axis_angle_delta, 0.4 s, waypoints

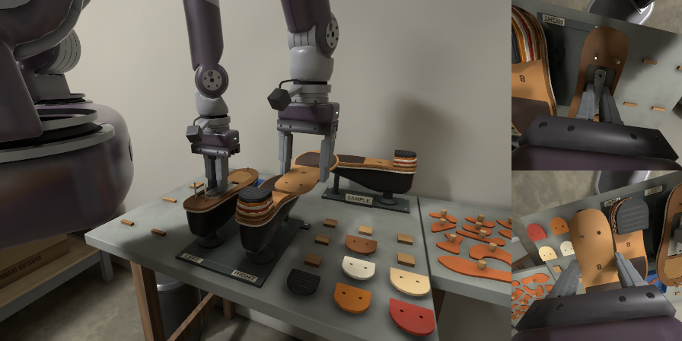R 433 -99 198, -1 1 -100, -47 88 1, 65. L 335 76 134, 0 0 -100, -52 85 0, 15. Base. Camera 107 -452 359, 50 80 -32, 85 -53 -1

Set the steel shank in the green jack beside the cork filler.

right position: 0.0 0.0 0.0; rotation: 0.46 -0.89 0.02 0.1; gripper: 5.5
left position: 0.0 0.1 -0.8; gripper: 0.0
